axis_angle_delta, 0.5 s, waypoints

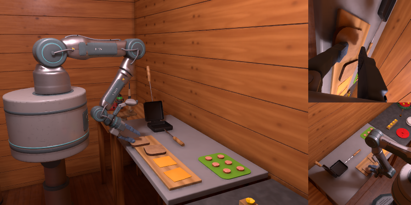R 422 114 65, 80 16 -58, 57 11 81, 32. Base. Camera 250 -1153 568, 20 95 -24, 98 -21 0

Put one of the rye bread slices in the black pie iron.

position: -0.5 -0.1 0.2; rotation: -0.19 0.98 0.01 1.6; gripper: 3.2
